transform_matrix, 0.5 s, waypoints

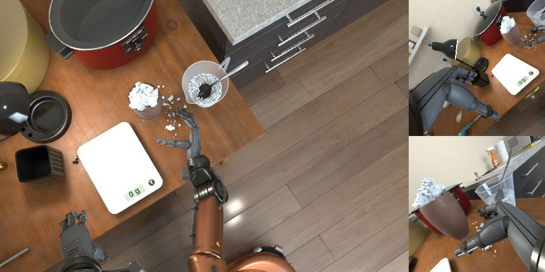R 711 -104 85, 87 46 -17, 47 -88 0, 81, tips 12 -11 103, 17 88 104, 3 89 105, -11 90 102. L 548 146 306, 0 0 -100, -100 0 0, 81, tips 13 10 103, 18 -89 104, 3 -89 105, -11 -90 102. Camera 487 -66 1045, 16 -10 -98, -53 -85 1
right matrix: 0.151 0.470 0.870 0.711 0.082 -0.883 0.462 -0.104 0.985 0.001 -0.171 0.085; gripper: 0.081; thumb: 0.012 -0.011 0.103; index: 0.017 0.088 0.104; middle: 0.003 0.089 0.105; ring: -0.011 0.090 0.102
left matrix: 0.000 -1.000 0.000 0.548 -1.000 0.000 0.000 0.146 0.000 0.000 -1.000 0.306; gripper: 0.081; thumb: 0.013 0.010 0.103; index: 0.018 -0.089 0.104; middle: 0.003 -0.089 0.105; ring: -0.011 -0.090 0.102

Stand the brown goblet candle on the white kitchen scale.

right matrix: 0.151 0.470 0.870 0.732 0.082 -0.883 0.462 -0.102 0.985 0.001 -0.172 0.084; thumb: 0.013 -0.011 0.103; index: 0.017 0.089 0.105; ring: -0.011 0.089 0.102
